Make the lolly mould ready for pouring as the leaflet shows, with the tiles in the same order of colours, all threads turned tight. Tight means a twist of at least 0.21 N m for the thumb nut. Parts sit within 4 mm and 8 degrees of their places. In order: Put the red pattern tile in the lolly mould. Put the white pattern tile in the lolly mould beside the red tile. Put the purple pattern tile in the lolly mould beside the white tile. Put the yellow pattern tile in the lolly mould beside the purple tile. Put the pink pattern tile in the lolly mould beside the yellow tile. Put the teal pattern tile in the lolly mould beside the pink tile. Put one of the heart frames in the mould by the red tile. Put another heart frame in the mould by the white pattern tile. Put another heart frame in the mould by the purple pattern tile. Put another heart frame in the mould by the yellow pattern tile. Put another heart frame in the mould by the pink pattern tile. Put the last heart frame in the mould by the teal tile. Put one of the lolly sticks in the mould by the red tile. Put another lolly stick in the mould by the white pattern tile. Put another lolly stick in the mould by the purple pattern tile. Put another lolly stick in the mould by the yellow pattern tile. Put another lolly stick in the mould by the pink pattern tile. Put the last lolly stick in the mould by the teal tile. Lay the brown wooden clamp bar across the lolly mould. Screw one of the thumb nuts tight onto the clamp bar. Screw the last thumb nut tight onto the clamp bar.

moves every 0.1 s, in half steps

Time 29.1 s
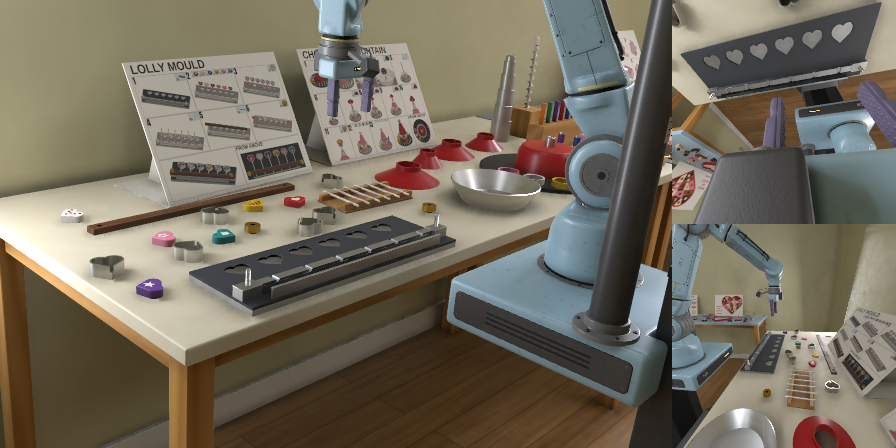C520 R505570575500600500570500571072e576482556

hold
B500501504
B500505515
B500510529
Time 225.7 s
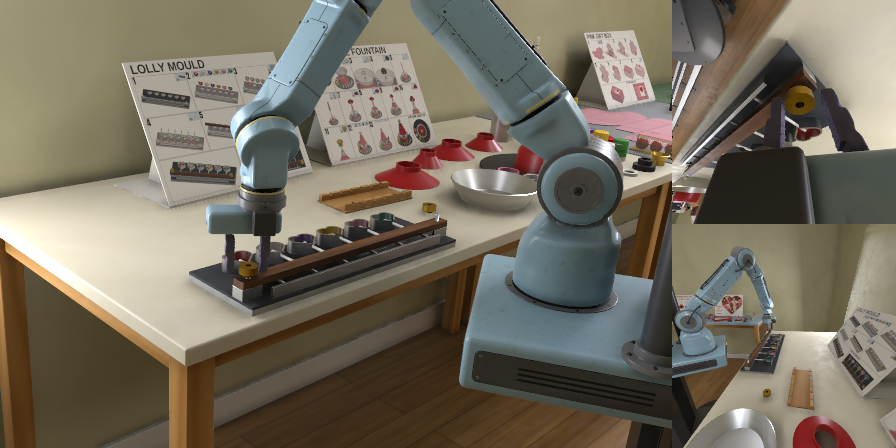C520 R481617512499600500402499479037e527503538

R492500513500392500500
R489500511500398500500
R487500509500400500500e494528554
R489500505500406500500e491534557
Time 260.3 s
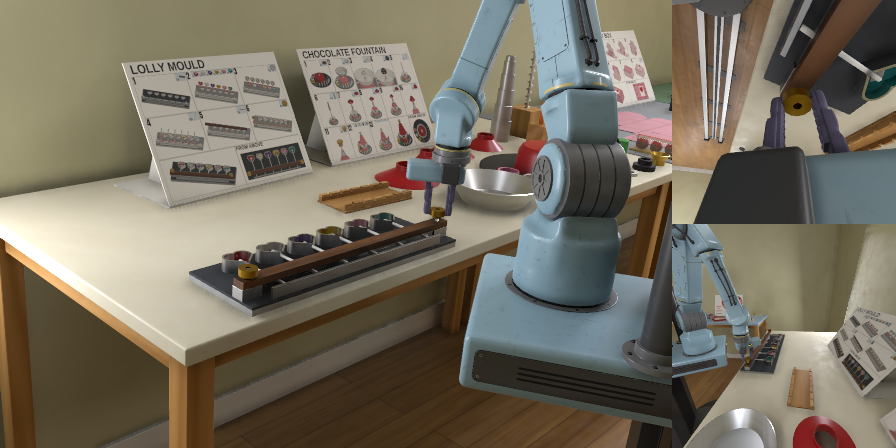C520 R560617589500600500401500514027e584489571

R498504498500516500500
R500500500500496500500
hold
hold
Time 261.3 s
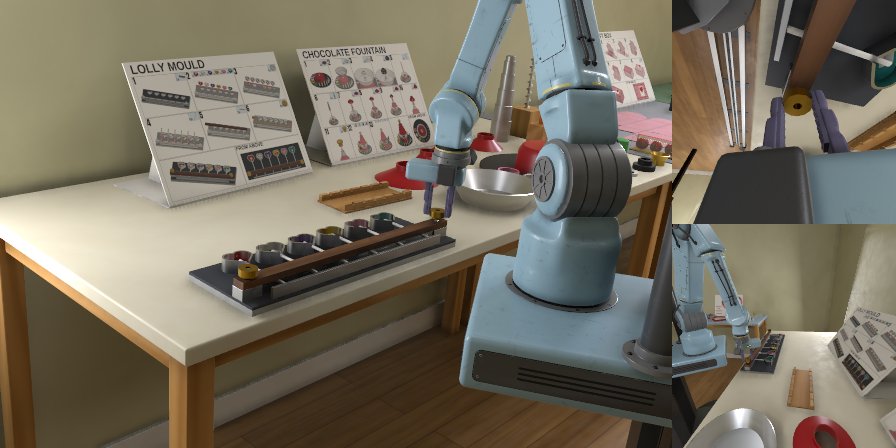C520 R560617588500600500407500537027e581489570

R491500493500600500500
R489500493500610500500
R487500494500612500500
R486500498500610500500
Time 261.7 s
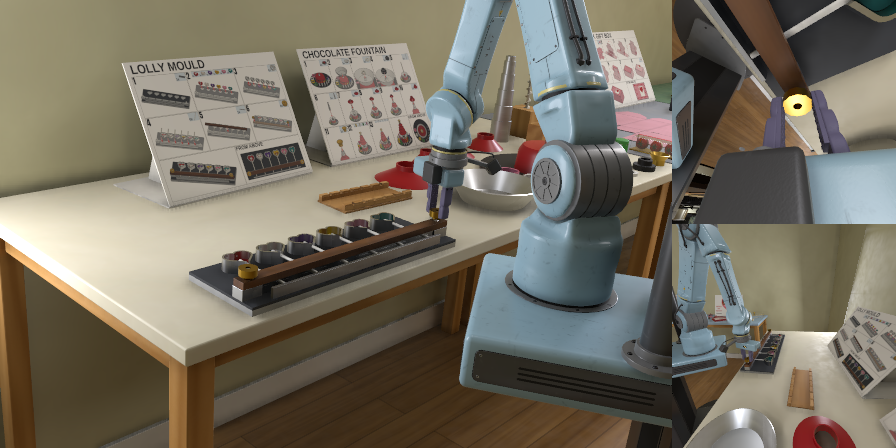C520 R558617587500600499461500592027e575488567

R486500500500610500500
R488500503500610500500
R487500507500610500500
R489500509500610500500
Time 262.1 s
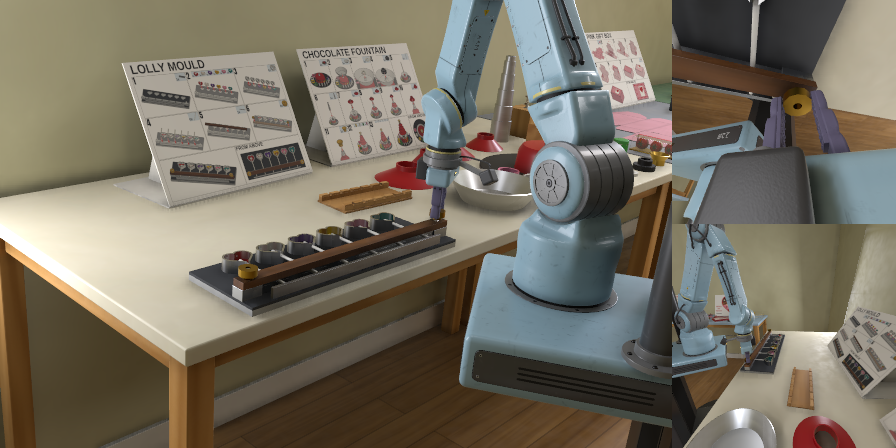C520 R555617587499600500542500591027e568489563

R491500511500612500500
R493500511500612500500
R496500514500610500500
R498500514500610500500
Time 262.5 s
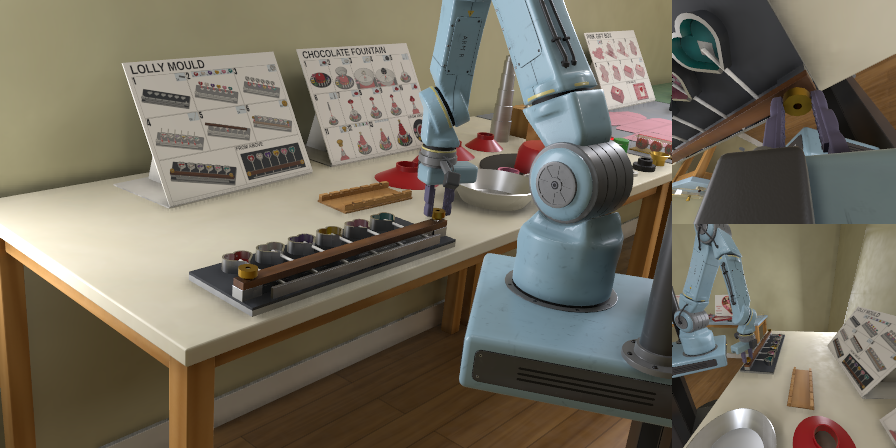C520 R554617589499600500596500528027e562490561

R500500514500608500500
R505500513498610500500
R507500511500610500500
R509500509500608500500
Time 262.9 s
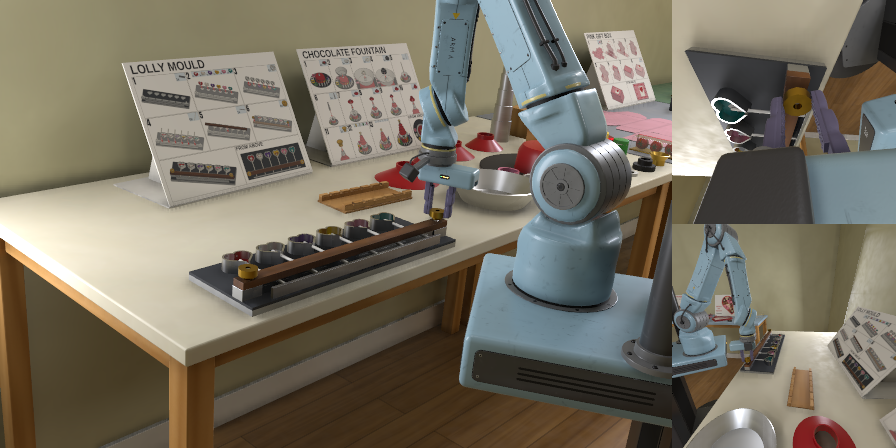C520 R554617592500600500585500447027e554491558

R509500509500610500500
R511500505500610500500
R512500503500610500500
R512500501500608500500
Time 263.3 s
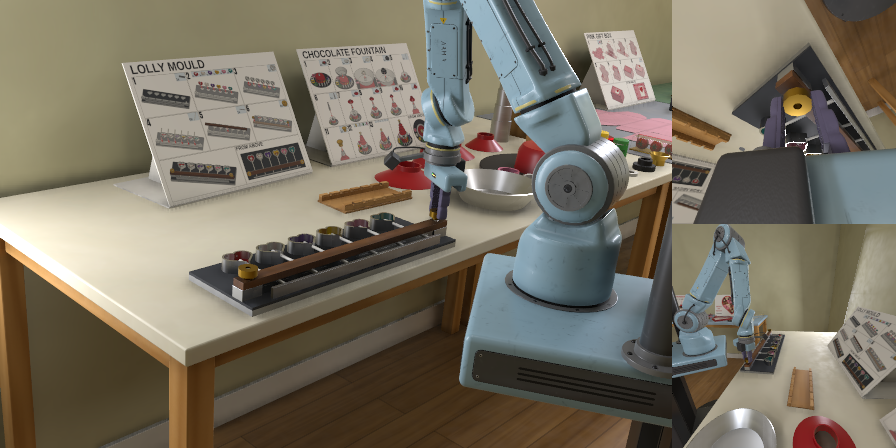C520 R557617593500600500517500401027e546494555

R512500497500608500500
R511500495500610500500
R509500493500610500500
R507500491500610502500
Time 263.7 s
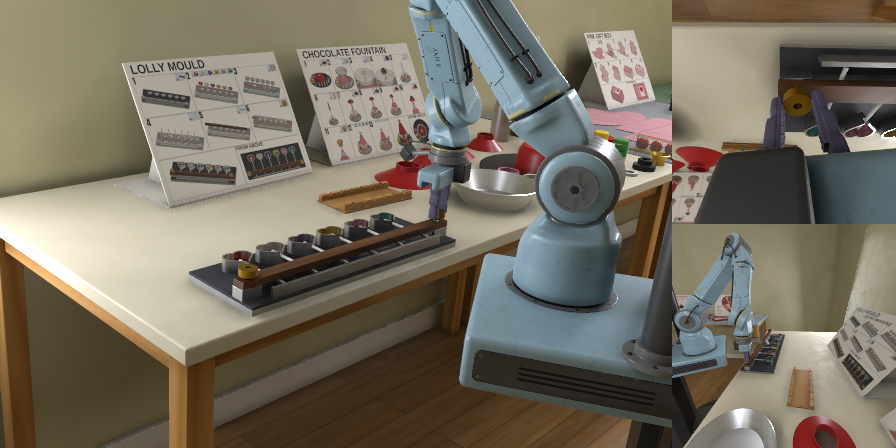C520 R559617592501600500448501415027e537499550

R505500491500612502500
R501500488500610500500
R499500488500606500500
R497500492500590500500
